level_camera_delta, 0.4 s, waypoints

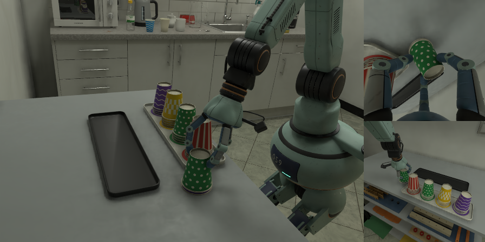R 83 378 586, -31 91 -26, -69 -41 -60, 56, tips 0 -35 146, 33 18 146, -32 17 146. Base. Camera 1306, 3 44 90, 100 -7 0

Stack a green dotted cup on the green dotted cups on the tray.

R500488500500500500483t500502500i495498499m505498499 B500500500
